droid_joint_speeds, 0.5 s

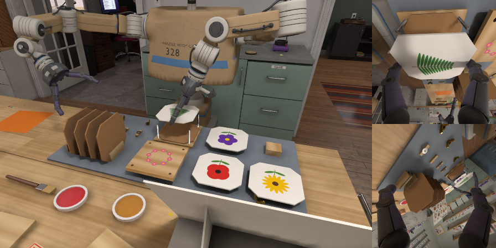R joints 108 53 -109 71 -66 53 -15, 450 -308 151, -1 72 -70, -68 51 53, 126, tips 0 -86 139, 0 85 140. L joints 109 23 -103 109 -56 12 1, 372 56 109, 1 -39 -92, 100 1 0, 126, tips 0 76 145, 0 -77 145. Torso joints 398. Base. Camera 1059 304 482, -82 -27 -50, -31 95 0

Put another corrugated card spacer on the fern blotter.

[-0.37, -0.81, -0.75, -1.32, 1.15, 0.93, -0.81, 0.00, 0.000, 0.000, 0.000, 0.000, 0.000, 0.000, 0.00, 0.00, 0.00, 0.01, 0.00, -0.01, 0.01, 0.03, 0.000, 0.000, 0.000, 0.000, 0.000, 0.000, 0.001, 0.000, 0.000, 0.000]
